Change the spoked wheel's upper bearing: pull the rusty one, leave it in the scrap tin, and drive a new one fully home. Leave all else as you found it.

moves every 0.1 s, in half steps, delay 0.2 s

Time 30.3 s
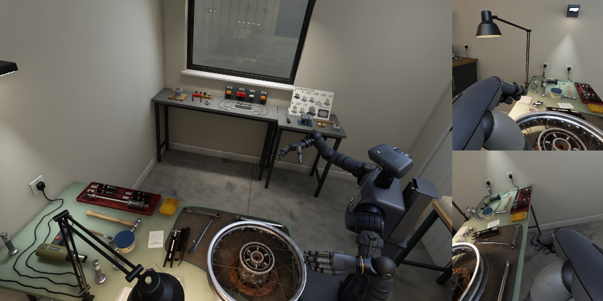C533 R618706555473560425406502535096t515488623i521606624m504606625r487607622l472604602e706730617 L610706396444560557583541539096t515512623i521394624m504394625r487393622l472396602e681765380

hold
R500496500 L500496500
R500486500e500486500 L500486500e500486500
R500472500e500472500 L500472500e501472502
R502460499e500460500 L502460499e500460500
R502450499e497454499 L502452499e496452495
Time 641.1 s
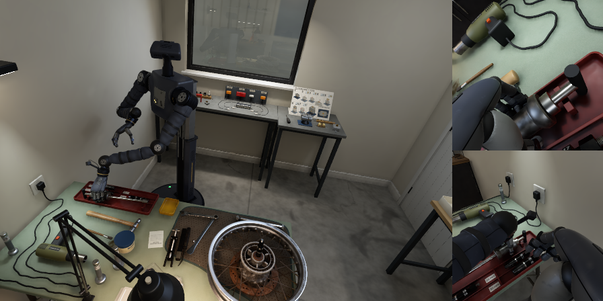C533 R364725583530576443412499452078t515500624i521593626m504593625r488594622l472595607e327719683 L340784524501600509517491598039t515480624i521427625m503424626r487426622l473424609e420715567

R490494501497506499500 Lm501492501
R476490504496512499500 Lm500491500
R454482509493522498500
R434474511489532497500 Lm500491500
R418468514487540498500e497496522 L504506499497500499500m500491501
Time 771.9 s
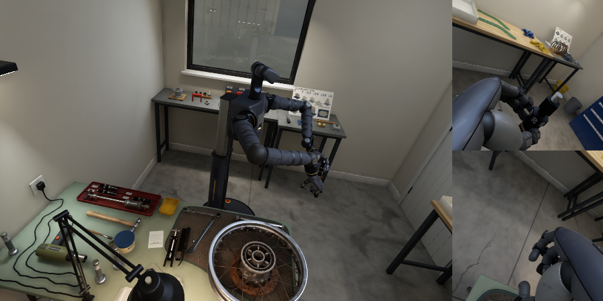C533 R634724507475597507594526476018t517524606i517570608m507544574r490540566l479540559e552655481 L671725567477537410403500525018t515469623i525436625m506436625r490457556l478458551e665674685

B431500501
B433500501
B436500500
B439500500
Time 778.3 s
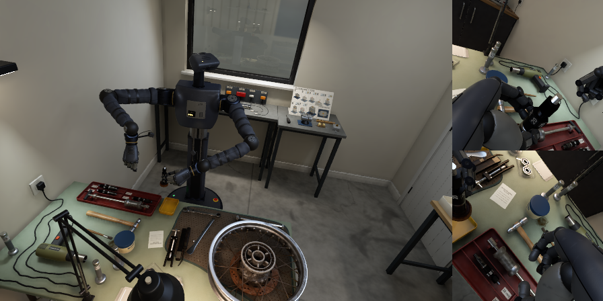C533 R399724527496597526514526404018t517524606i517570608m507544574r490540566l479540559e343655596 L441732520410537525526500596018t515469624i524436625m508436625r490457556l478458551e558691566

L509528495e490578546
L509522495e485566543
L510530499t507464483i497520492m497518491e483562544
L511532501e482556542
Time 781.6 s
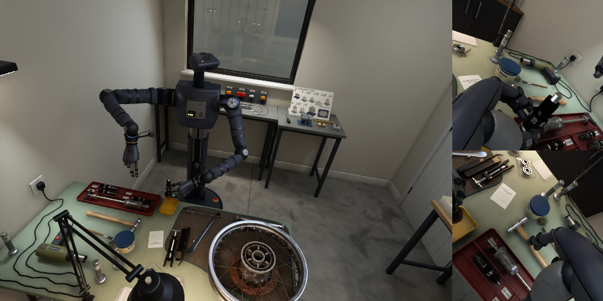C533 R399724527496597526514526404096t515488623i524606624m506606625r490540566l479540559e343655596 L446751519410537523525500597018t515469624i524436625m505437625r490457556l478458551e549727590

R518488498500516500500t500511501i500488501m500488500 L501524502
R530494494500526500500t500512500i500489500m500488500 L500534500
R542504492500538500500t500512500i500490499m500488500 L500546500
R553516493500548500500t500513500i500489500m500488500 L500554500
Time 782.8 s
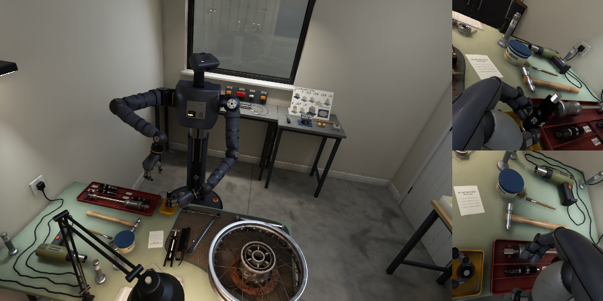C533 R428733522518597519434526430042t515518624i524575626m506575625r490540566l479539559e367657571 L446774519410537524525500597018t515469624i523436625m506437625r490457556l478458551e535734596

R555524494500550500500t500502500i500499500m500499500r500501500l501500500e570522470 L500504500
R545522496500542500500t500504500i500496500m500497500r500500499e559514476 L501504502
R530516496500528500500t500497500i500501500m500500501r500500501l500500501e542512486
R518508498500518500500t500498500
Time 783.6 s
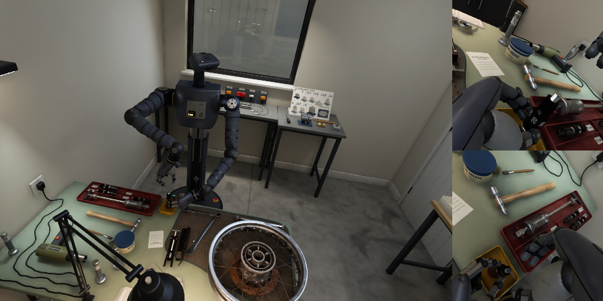C533 R445741520524597507407526473037t515521624i524573625m506573625r490540567l478539560e390665560 L446776519410537523525500597018t515469624i522436625m506437625r490457556l478458551e533734597

R500530500
R500540500
R500544500
R500542500
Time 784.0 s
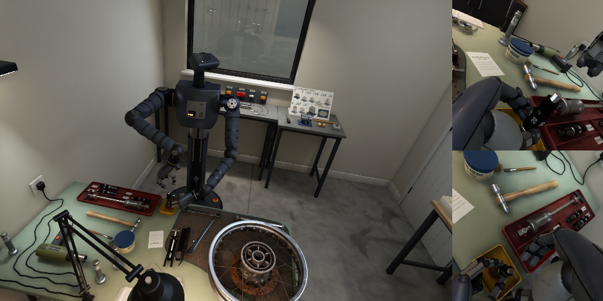C533 R445746520524597508407526472038t515521624i524573625m506573625r490540567l478539560e390667560 L446776519410537523525500597018t515469624i522436625m506437625r490457556l478458551e533734597

R500532500
R498520501
R500510500 Lt504465483
hold
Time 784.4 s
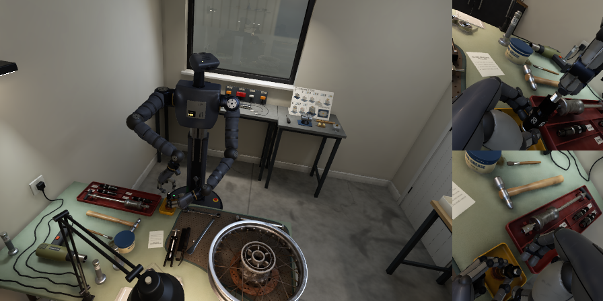C533 R445754520524597508407526472038t515521624i524573625m506573625r490540567l478539560e392672560 L446776519410537523525500597018t515469624i522436625m506437625r490457556l478458551e533734597

R500500500
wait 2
R500502500
R500506500
R500512500
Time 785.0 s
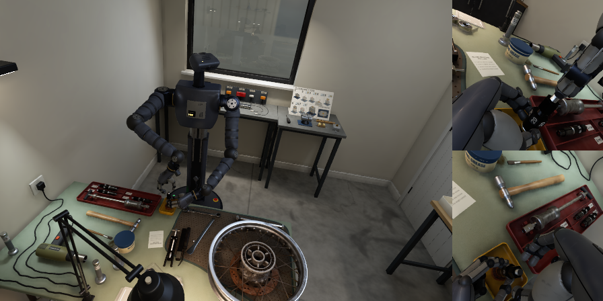C533 R445755520524597507407526472038t515521624i524573625m506573625r490540567l478539560e392673560 L446776520410537523525500597018t515469623i522436625m506437625r490457556l478458551e533734597

R500516500
R500520500
R500524500e504508501
R500522500e504506501
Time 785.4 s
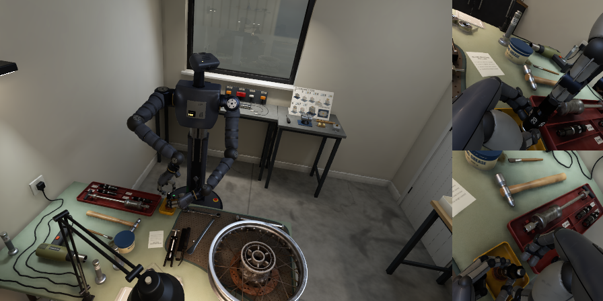C533 R445758520524597508407526472038t515521624i524573625m506573625r490540567l478539560e392675561 L446776520410537523525500597018t515469623i522436625m506437625r490457556l478458551e533734597

R500518500e504508501
R498514501e501508502
R498510501e502502499
R500504500
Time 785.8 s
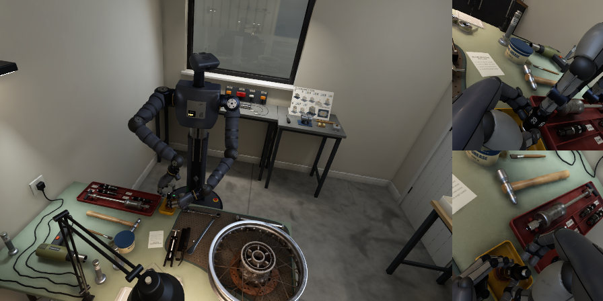C533 R445763520524597508407526472038t515521624i524573625m506573625r490540567l478539560e394677561 L446776520410537523525500597018t515469623i522436625m506437625r490457556l478458551e533734597

Lt503465483i499521492
hold
Rt500508500i500493500m500492500
Rt500512500i500489500m500488500
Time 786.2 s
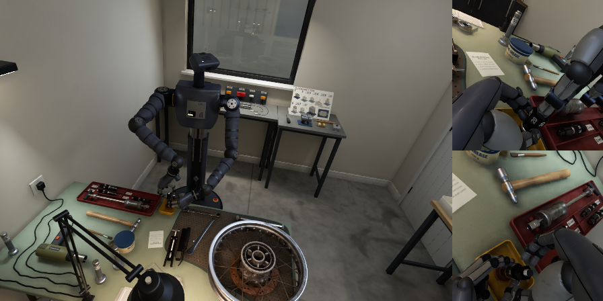C533 R445764520524597507407526472038t515521624i524573625m506573625r490540567l478539560e394677561 L446776520410537523525500597018t515469623i523436625m506437625r490457556l478458551e533735597

Rt500512500i500489500m500488500
Rt500502500i500497500m500499500r500500499
Rt501509497i499497499m500496498r500500498l501500499
Rt502521492i498491497m499490495r500500497l501500497
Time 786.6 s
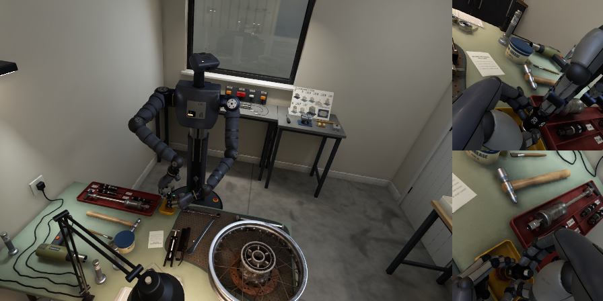C533 R445764520524597507407526472017t515531624i524563625m506562626r490540567l478539560e394677561 L446776520410537524525500597018t515469623i524436625m506437625r490457556l478458551e533734597

Rt504532485i498485494m499484492r500500497
Rt502525490i499488496m499487494r500500497l501500497
R500498500t501520493i499490497m500488495r500500497l501501497 L502500499
Rt501519493r500500497
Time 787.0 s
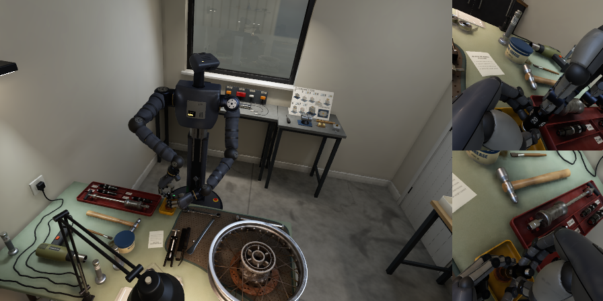C533 R445764520524597507407526472013t516534623i523562624m506562625r490540563l479539557e394677561 L446776520410537524525500597018t515469623i524436625m506437625r490457556l478458551e533734597

Rr500500497l500500498
Rr500501497l500500498
hold
R500498500499494498500r500501497l500501498
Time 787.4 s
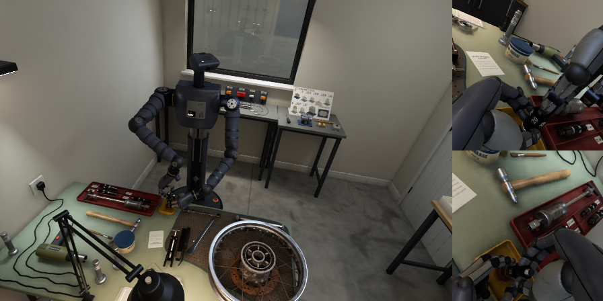C533 R445764520524597507407525472013t516534623i524562625m506562625r490540560l479540554e394677560 L446776520410537524525500597018t515469624i524436625m506437625r490457556l478458551e533734597

R500498500499484498500
R499498498500466500500
R501498497500444500500t500521491i498489496r500501499l500501499
R501498497500426500500t500525490i498487496m500487494
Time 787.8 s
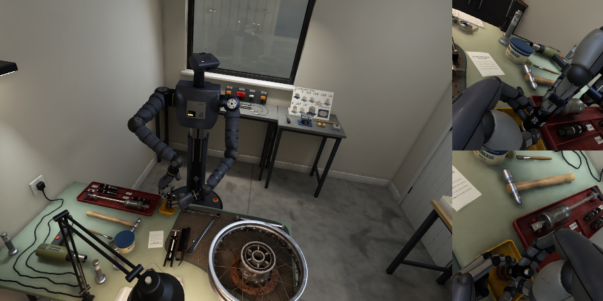C533 R445764520524597510410526464013t517533623i524562625m506562625r490541557l478541552e393677561 L446776519410537523525500597018t515469624i524436625m506437625r490457556l478458551e533734597

R501498497500412500500t499523491i498488496l500501499e470478506
R503498497500402500500t499520493i498490497m500489495r499501499
R504498499500400500500e467478509
R504498501499400498500r500501499
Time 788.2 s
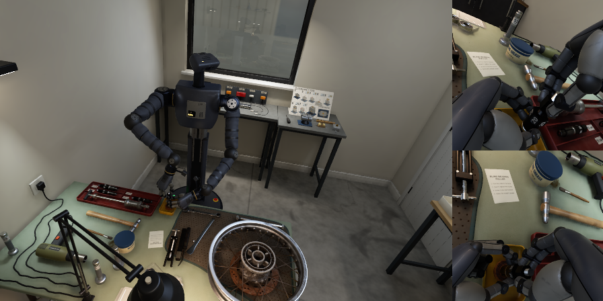C533 R445764520514597522446526420013t517533623i524562625m507561625r490542556l478542551e388674562 L446776519410537523525500597018t515469623i524436625m506437625r490457556l478458551e533734597

R504498501499400498500t499522491i498489496m499488494e472482509
R503498501500404500500t499520492i499490496
R504498501500406500500
R504498501500410500500i499490497m500489495e501482497
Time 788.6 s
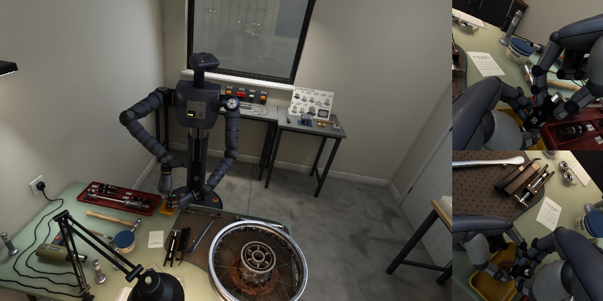C533 R445764520495597525517526405013t516533623i523562625m506562625r490543556l478542551e382670564 L447776519410537523525500597018t515469624i524436625m506437625r490457556l478458551e533734597

R503498501500416500500
R503498503500422500500
R503498503500424500500
R501498504500422500500e492544509
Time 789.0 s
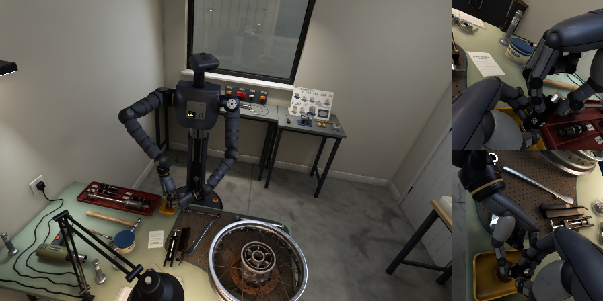C533 R445764520481597517571526435013t516534623i524562625m506562625r490543556l478542551e381667564 L447776519410537523525500597018t515469623i524436625m506437625r490457556l478458551e534735597

R501498504500420500500
R499498504500412500500
R501498504500402500500
R501498504500398500500t498519493m499488494
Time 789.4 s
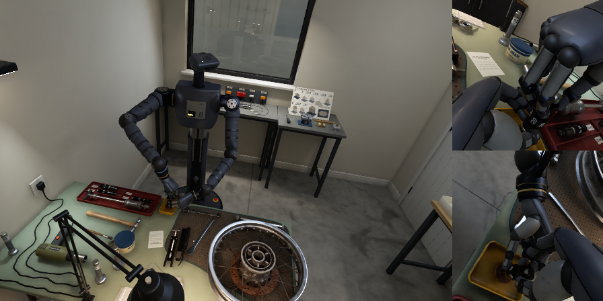C533 R445764520474596504595526486013t516534623i524562625m506562625r490543556l478542551e380675565 L446776519410537523525500597018t514469624i524437625m506437625r490457556l478458551e533734597

R499498504500400500500
R499498504500400500500t499522491i498489496m499486493e546508487
R497498503500400500500t500526489i498487495m499485492
R497498503500398500500t501529487i497486494m499483491
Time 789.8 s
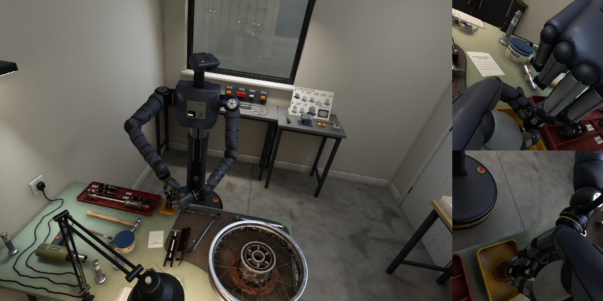C533 R445764520479597485579526556013t515534623i524561625m506562625r490543556l478542551e387681564 L446776520410537523525500597018t514469624i524437625m506437625r490457556l478458551e533734597

R496498501500402500500m500483491e542492488
R498496501499412503500t502530487i497485495m501481491
R498496501499426503500m501481490 Lt505464483i497519492
R497496499500448500500
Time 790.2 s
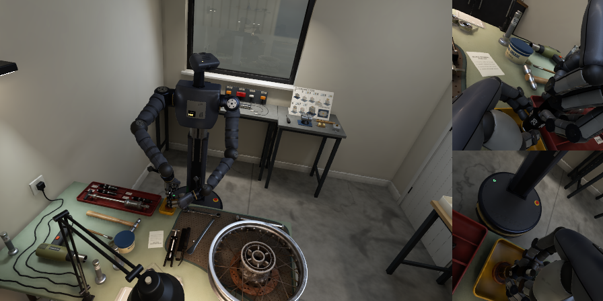C533 R445764520495597475520525595012t515534623i523561624m505562625r490543556l478542551e396682561 L446776520410537523525500597018t514470624i524437625m506437625r490457556l478458551e533734597

R497498499500468500500t502530487i498487495m497482491
Rt502525490i498490496m496484492
R500496500498496501500t502521492i498492497m497486493
R500498500t502516495i499495498m499487494
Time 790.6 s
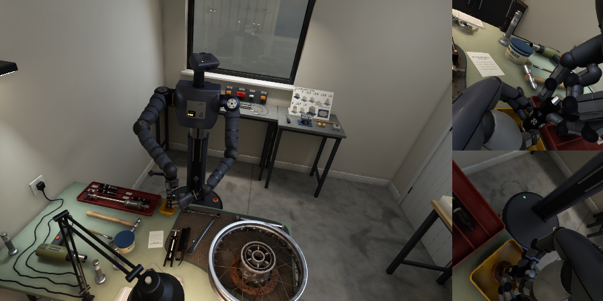C533 R445764520504597475487525596012t514534624i524559625m508562626r490543556l478542551e400681560 L446776519410537523525500597018t514470624i524437625m506437625r490457556l478458551e533734597

Rt502515495
Rt501512497i499495499m499490496
Rt500504499i499499500m499497499
Rt499500500i500501500m500501500
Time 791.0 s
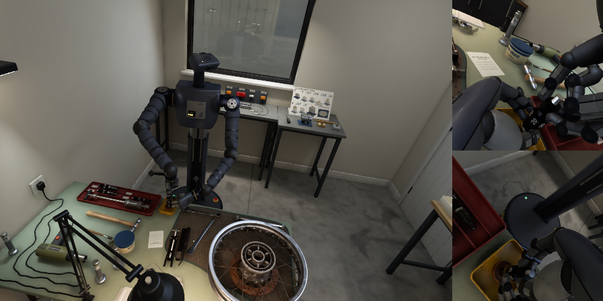C533 R445764520504597474486526596013t514533624i524560625m506562626r490543556l478542551e400681560 L446776519410537523525500597018t514469623i524437625m506437625r490457556l478458551e533734597

Rt500499500i500502500m500503500
Rt500497500i500503500m500504500
Rt500495500i500505500m500504500r500500501
Rt501490499i500511500m500508499r500499502l500499501
Rt501492500i500508500m500506499r500498506l501498505 Lt506464483
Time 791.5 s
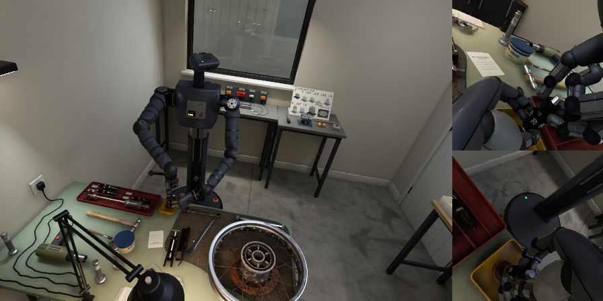C533 R445763520504597474486526596019t513530624i524563625m506566626r490543556l478542551e400681560 L446776519410537523525500597018t514469623i524437625m506437625r490457556l478458551e533734597

Rr500499504l500498504
Rr500499506l501499506
R500500500500502500500r500499505
R501500502500512500500t501500500r500499505l501499504
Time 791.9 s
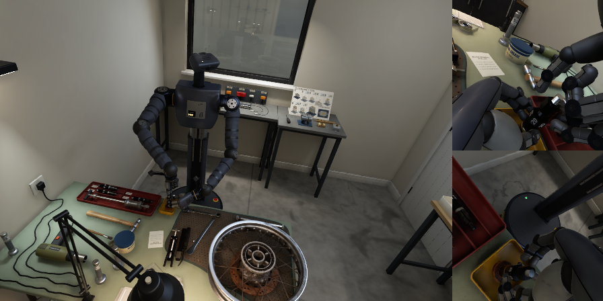C533 R445763520504597474486526596035t514522624i524572625m506572625r490541561l478540555e400681560 L446776519410537523525500597018t514469624i524437625m506437625r490457556l478458551e533734597

R501498502500524500500r500500502l500500502
R502498499500544500500r500500501l500500501e490498501
R502500499500564500500
R502498499500580500500
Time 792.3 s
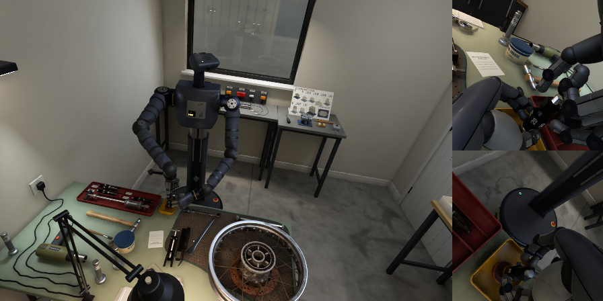C533 R445763520501597474499526597036t515521624i524572625m506572625r490540566l479539559e399681560 L446776519410537523525500597018t514469624i524437625m506437625r490457556l478458551e533734597

R504498499500590500500e466502507
R503498497500594500500
R501496497500594500500
R502498499499594498500e453488511
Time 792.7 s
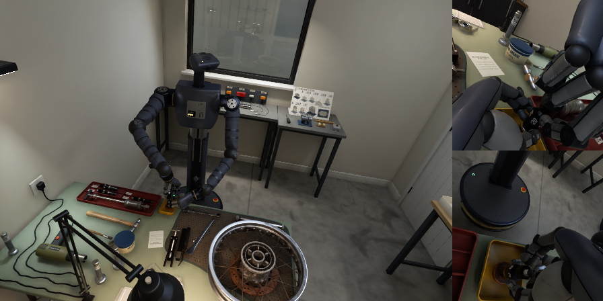C533 R445763520484596479556526578036t515521624i524572625m506572625r490540566l479539559e394681562 L446776519410537523525500597018t514469624i524437625m506437625r490457556l478458551e533734597

R501498497499596498500
R501496497500596500500
R501498497500594500500
R501498496500590500500e475470506
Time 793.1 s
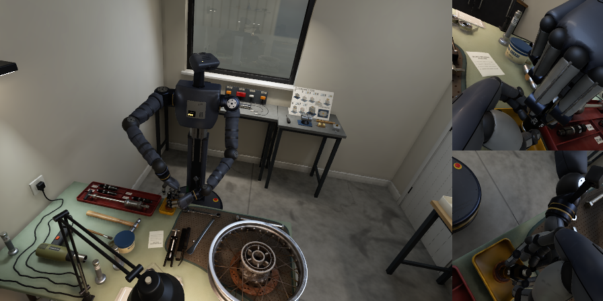C533 R445762520474597494594526521036t515521624i524572625m506572625r490540566l479539559e384679564 L446776520410537524525500597018t515469624i524437625m506437625r490457556l478458551e533734597

R499498498500586500500
R499496498499584498500
R499498498501582497500e489486504
R499498498502582499500e485520511
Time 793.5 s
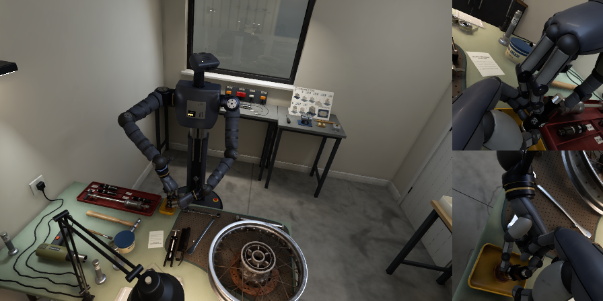C533 R445762520476596511586526457036t515521624i524572625m506572625r490540566l479539559e378674566 L446776519410537524525500597018t515469624i524437625m506437625r490457556l478458551e533734597

R497498497500588500500
R495500497500592500500 Lt506464483
R497500499500594500500
R499500498500596500500
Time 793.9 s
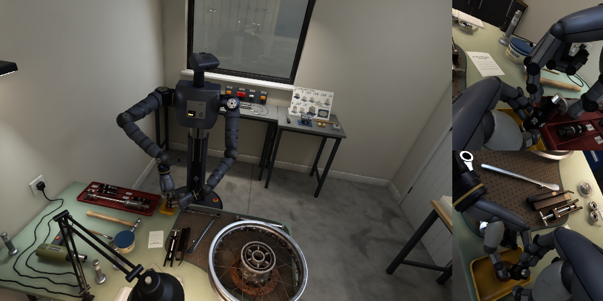C533 R445761520489597523543526413036t515521624i524572625m506572625r490540566l479539559e376675567 L446776519410537524525500597018t515470624i524437625m506437625r490457556l478458551e533734597

R497500499500596500500e525518492
R496502501500596500500
R498504501500596500500e536516488
R499506503501592502500
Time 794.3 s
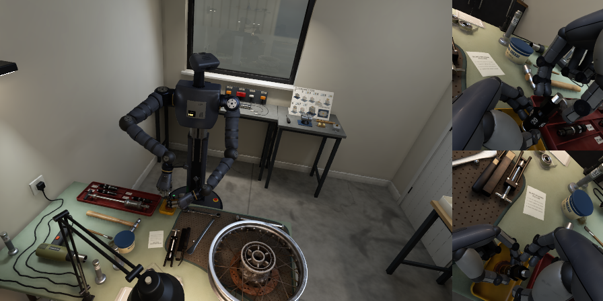C533 R445762520507597525475526407036t515521624i524572625m506572625r490540566l479539559e379679566 L446776519410537523525500597018t515470624i524437625m506437625r490457556l478458551e533734597

R499504503501580502500
R499504503500562500500
R498504501500540500500
R498504501500524500500
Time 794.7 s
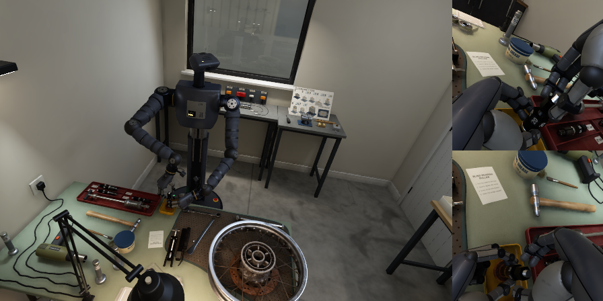C533 R445763520521597516423526441036t515521624i524572625m506572625r490540566l479539559e386684564 L446776519410537523525500597018t515470624i524437625m506437625r490457556l478458551e533734597

hold
Rt500506500i500494500m500494500
Rt500511500i500489500m500488500
Rt500511500i500489500
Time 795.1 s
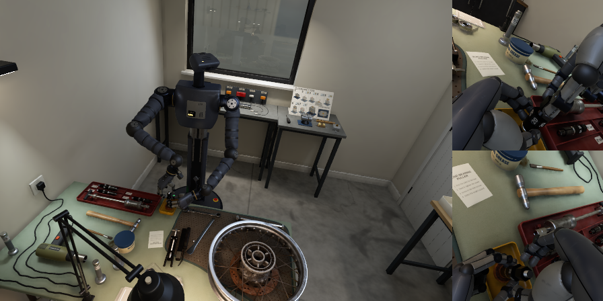C533 R445763520523597512415526454036t515521624i524572625m506572625r490540566l479539559e389686564 L446776519410537523525500597018t515470624i524437625m506437625r490457556l478458551e533734597

Rt500503500i500498500m500499500
Rt501510497i499496499m500496498r500500499l500500499
Rt502522492i498491497m500490495r500500497l500500497
Rt503529488i498486495m500486494l501500497
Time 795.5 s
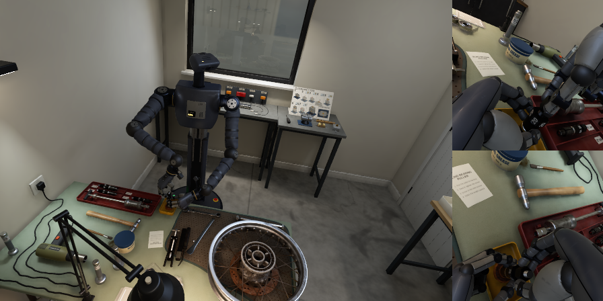C533 R445763520523597512415526454018t515530624i524563625m506564625r490540566l479539559e389686564 L446776519410537523525500597018t515470624i524437625m506437625r490457556l478458551e533734597

Rt503525489i498488495r500500497
Rt502525490i498487496m499485494r500500497l501501498
Rl500500498
Rr500500497l500500498
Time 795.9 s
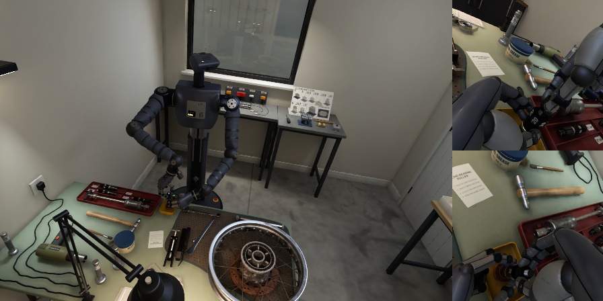C533 R445763520522597512415526454013t516534623i524561625m506563625r490540563l479539556e389686564 L446776519410537524525500597018t515470624i524436625m506437624r490457556l478458551e533734597

R501500502t503525489r500500497l500500498
hold
Rr500501498l500501498
hold
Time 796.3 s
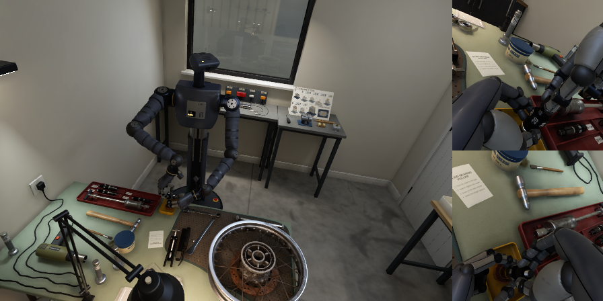C533 R445763520522597512415525454012t515534623i524559625m506563625r491540559l479540554e389686564 L446776519410537524525500597018t515470624i524437625m506437624r490457556l478458551e533734597

R500500500502492499500
R502500499502480499500m500485493r499501499l500501499
R502500499499460498500e485486501
R502500499499442498500t502523491i498489496m500486494r499501499l500501499
R502500499502424499500t500522491m500487494r500501499
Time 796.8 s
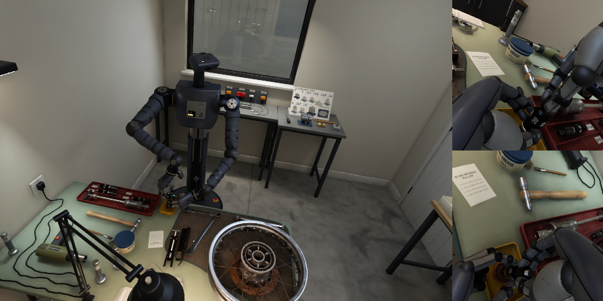C533 R445763520521597514419525448012t516534623i524560625m506562625r490541557l479541552e388686564 L446776519410537524525500597018t516470624i524437625m506437624r490457556l478458551e533734597

R504500499502410499500t499525489i498487495m500486493e466478507
R504500499499404498500t499528487i497486494m500484492r500502499 Lt505463482m499516493
R504500501499402498500t499527489i497487495m499485493
R505500503500402500500t498520492i498491496m499488494e478478505
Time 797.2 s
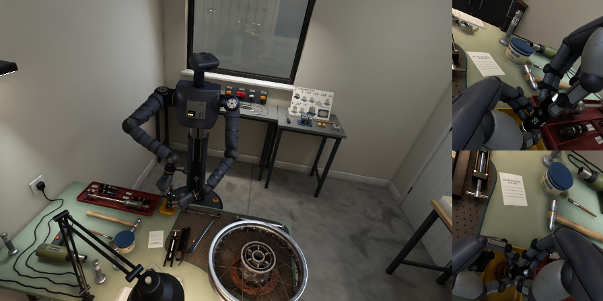C533 R445763520511597524459526413012t518534623i524560625m506562625r490542556l478542551e382681565 L447776519410537523525500597018t516470624i524437625m506437624r490457556l478458551e533734597

R505500503502402499500
R503500501502406499500t499523491i499489496m500487494
R503500501500412500500t498519493i499491497m500488495e496484499
R501500504500416500500i498491497
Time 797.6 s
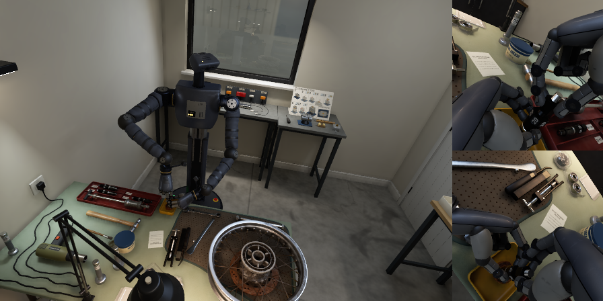C533 R445763520492597525529526408012t517534623i524560624m505562625r490543556l478542551e377677567 L446776520410537523525500597018t516470624i523437625m506437624r490457556l478458551e533734597

R501500504500416500500t498520492i498492497
R501500504500416500500
R501500504500414500500e512516498
R501500504502412499500
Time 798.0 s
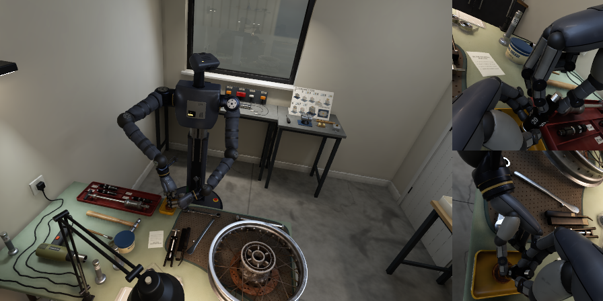C533 R445763520478597514579526445012t516534623i524559624m505562625r490543556l478542551e377676567 L446776519410537523525500597018t516470624i523437625m506437624r490457556l478458551e533735597

R501500504500406500500 Lt504463483m500515494
R499500504500404500500
R499500504501412502500t498521492i498491497m500487494e538510487
R499498503501424502500t498523491i498490496m500486493
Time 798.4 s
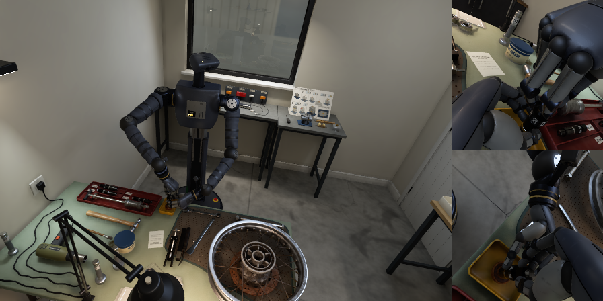C533 R445763520474597498596526506012t516534623i524560624m505562625r490543556l478542551e381680566 L446776519410537523525500597018t516470624i523437625m506437625r490457556l478458551e533734597

R498498501500446500500
R498500501500466500500t499522491
R498500501500482500500
Rt499525489i498489496m500484492
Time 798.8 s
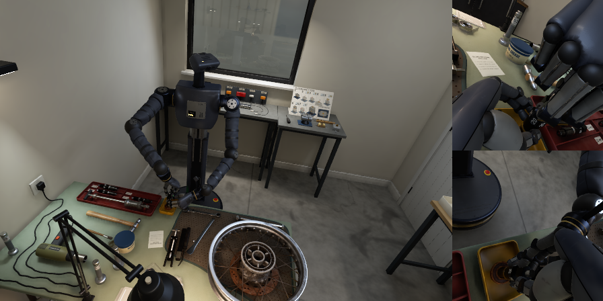C533 R445763520479597485578525557011t515534623i523559624m505562625r490543556l478542551e388683564 L446776519410537523525500597018t516470624i524437625m507437625r490457556l478458551e533735597

Rt499529487i498487495m500483491
Rt499528487 Lt504463482m498516492
Rt499523490i498489496m500486493
Rt499509497i499496499m500494498
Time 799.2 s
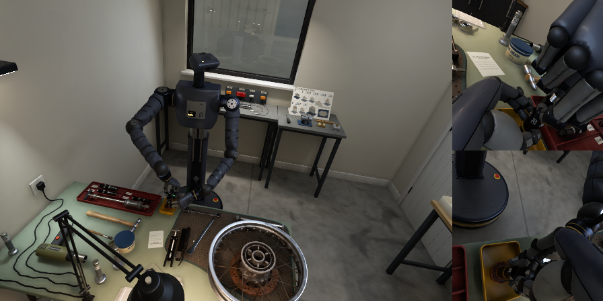C533 R445763520481597484574525563011t516534623i523559624m506562625r490543556l478542551e389683563 L446776519410537523525500597018t516470624i524437625m507437625r490457556l478458551e533735597

Rt500499500i500501500m499500500
Rt500498500i500502500m499502500
Rt500497500i500503500m500504500
Rt499497500i500504500m500505500
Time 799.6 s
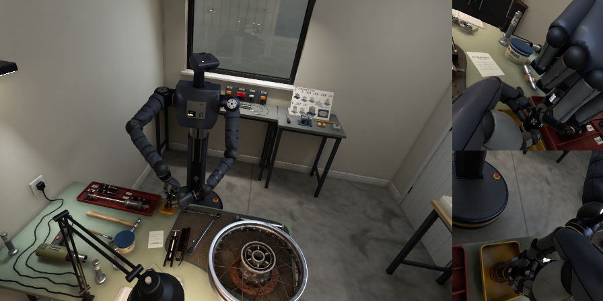C533 R445763520481597484574525562013t516533623i523560625m506562625r490543556l478542551e389683563 L446776519410537523525500597018t515470624i523437625m505437625r490457556l478458551e533735597

Rt499490500i500510500m500509500r500499502l500500502
Rt499490501i500509501m500507500r500498506l500499504
Ri500507501m501505500r500498504
Rr500498506l501498505
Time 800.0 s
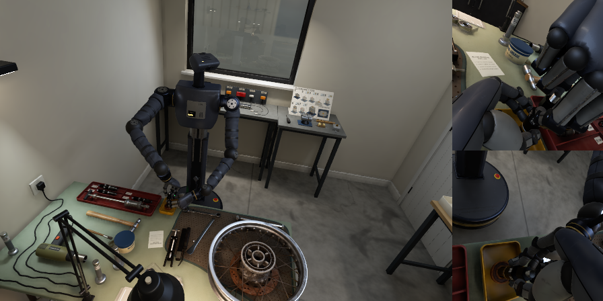C533 R445763520481597484574525563023t516529624i524565625m505568625r490543556l478542551e389683563 L446776519410537523525500597018t515470624i523437625m505437625r490457556l478458551e533735597

R500498500r500499505l500499503
R500490500i500501500r500499505
R500480500r500500502l500500502
R500464500500502500500r500500501e491474497
